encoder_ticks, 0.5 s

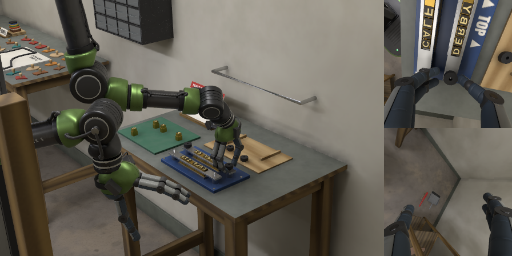R joints 2 -31 134 0 -102 0, 361 -231 229, 67 -2 -74, 74 -2 67, 126, tips 0 -75 146, 12 74 147, -12 74 147. L joints 10 0 82 -29 -53 -130, 486 338 49, -1 -1 -100, 66 75 -2, 33, tips 0 26 146, 12 -24 147, -12 -24 147. Torso joints 825. Base. Camera 548 -1251 888, -10 91 -41, 100 9 -4
2072,1700,3578,2048,892,2044,126,0,-75,146,12,74,147,-12,74,147,2167,2044,2975,1714,1450,571,33,0,26,146,12,-24,147,-12,-24,147,825,0,0,2048

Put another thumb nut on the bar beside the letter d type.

2072,1699,3578,2048,892,2044,126,0,-75,146,12,74,147,-12,74,147,2136,2203,2778,1648,947,1346,33,0,26,146,12,-24,147,-12,-23,147,825,0,0,2048
